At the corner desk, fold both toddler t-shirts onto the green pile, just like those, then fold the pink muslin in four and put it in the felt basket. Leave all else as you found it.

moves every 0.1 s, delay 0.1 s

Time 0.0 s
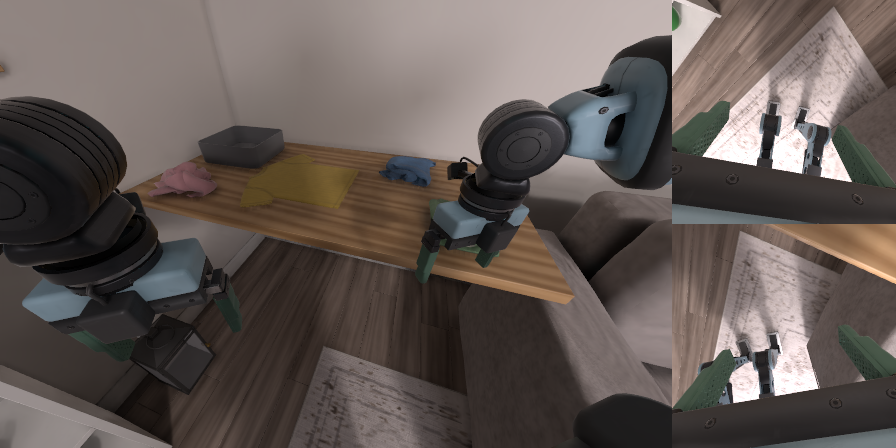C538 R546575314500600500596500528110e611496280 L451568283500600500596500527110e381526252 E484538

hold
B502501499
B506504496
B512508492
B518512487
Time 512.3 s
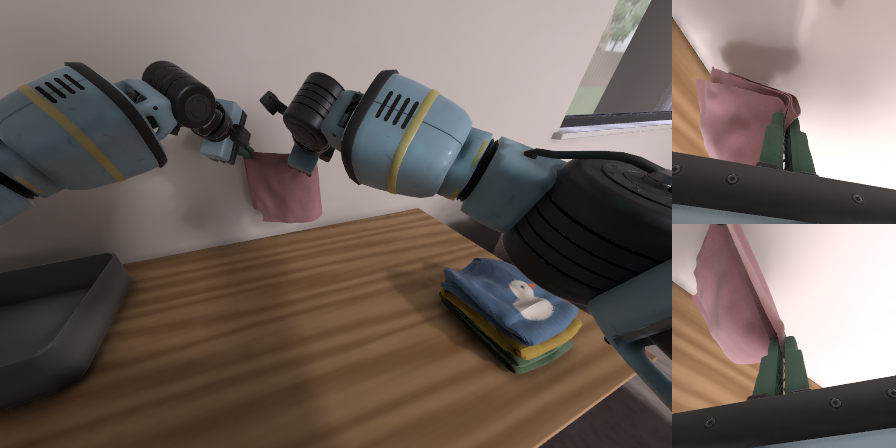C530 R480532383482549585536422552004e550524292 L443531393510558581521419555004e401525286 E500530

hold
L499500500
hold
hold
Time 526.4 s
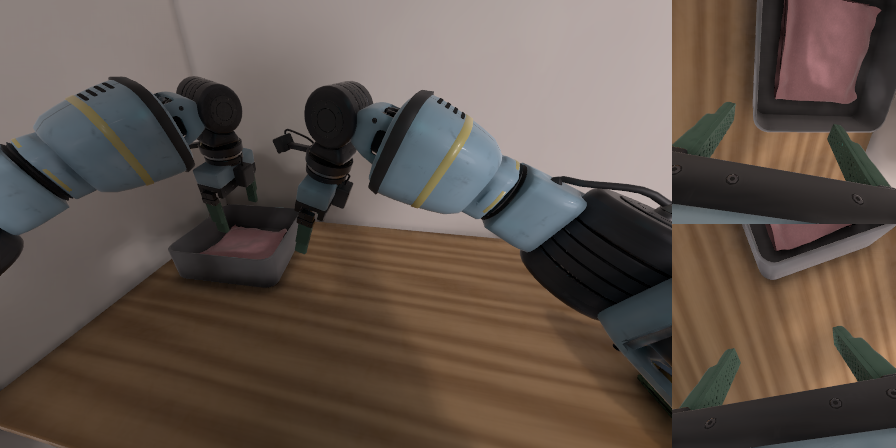C530 R485558345477594524527482595100e556532298 L444556360493598520526482595100e404526289 E500530

L500500500 B449477455
B455480461
B465484469
B477489479
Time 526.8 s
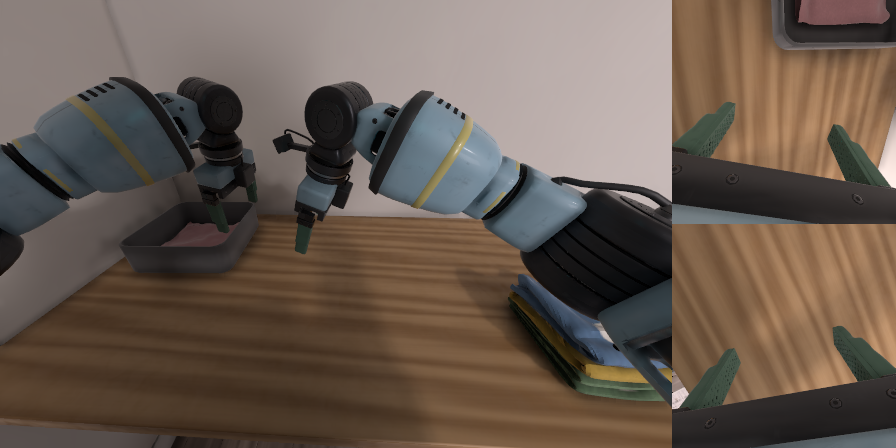C530 R484557345476594525527482595100e557532298 L444556361493598520526482595100e405526290 E500530

B489494490
hold
hold
hold
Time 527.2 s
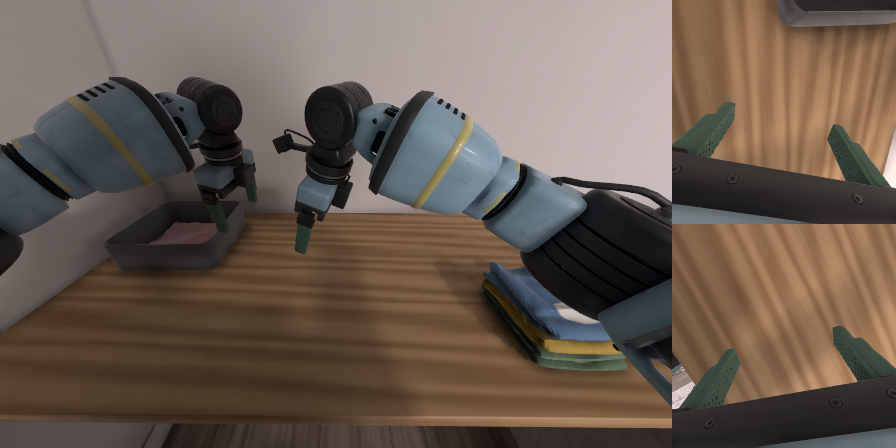C530 R485558345477594524527482595100e560532294 L444556361493598520526482595100e407526288 E500530

hold
hold
hold
hold
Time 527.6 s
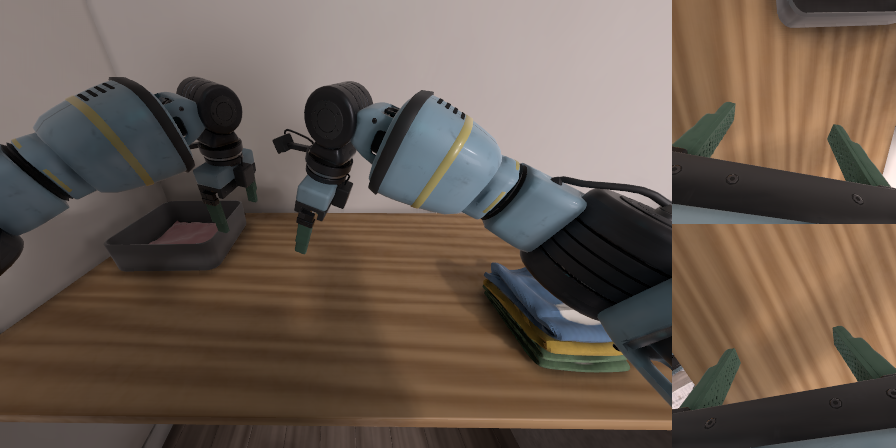C530 R485558345477594525527482595100e560532295 L444556361493598520526482595100e407526288 E500530

hold
hold
hold
hold
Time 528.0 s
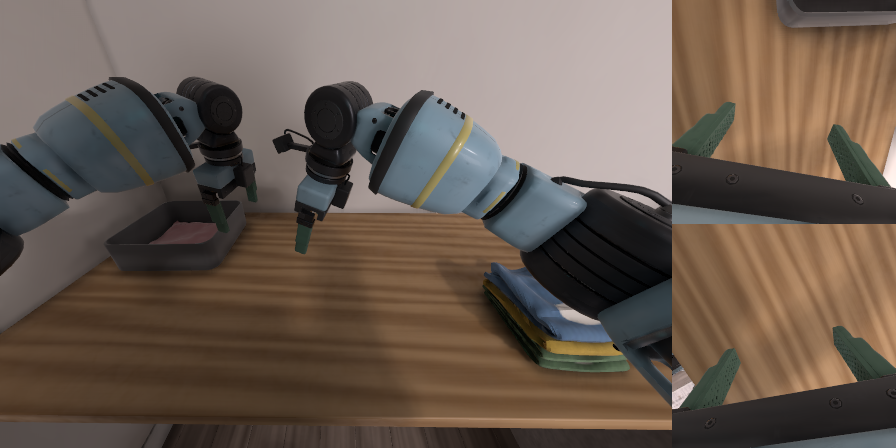C530 R485558345477594525527482595100e560532294 L444556361493598520526482595100e407526288 E500530

hold
hold
hold
hold
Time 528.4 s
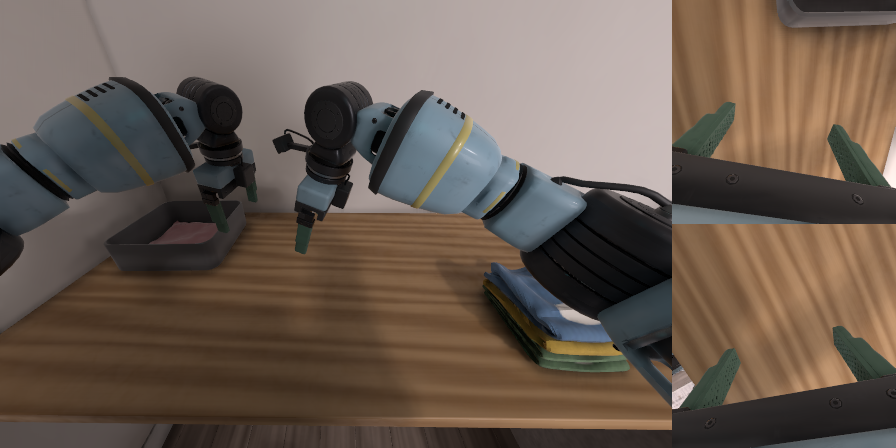C530 R485558345477594525527482595100e560532294 L444556361493598520526482595100e407526288 E500530

done
